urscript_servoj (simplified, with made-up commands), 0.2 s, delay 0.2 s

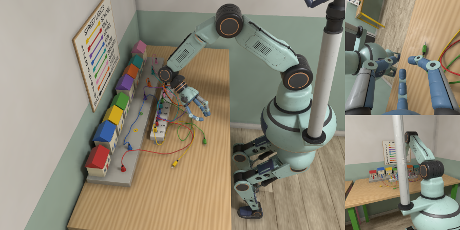R joints -2 38 95 25 87 13, 332 118 876, -70 41 -59, 56 -21 -80, 28, tips 0 -22 147, 19 11 146, -19 11 146. Torso joints 211. Base. Camera 331 1077 1790, 11 -71 -69, -99 -13 -2
servoj([-0.0284, 0.6631, 1.6504, 0.4389, 1.5166, 0.2271])
rq_move(205)
set_thumb([0.000, -0.022, 0.147])
set_index([0.019, 0.011, 0.146])
set_middle([-0.019, 0.011, 0.146])
set_torso([0.211])
set_base([0.000, 0.000, 0.0000])

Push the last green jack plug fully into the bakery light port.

servoj([0.1155, 0.6024, 1.8289, 0.6527, 1.3624, 0.3013])
rq_move(204)
set_middle([-0.019, 0.011, 0.147])
set_base([0.000, 0.000, 0.0001])
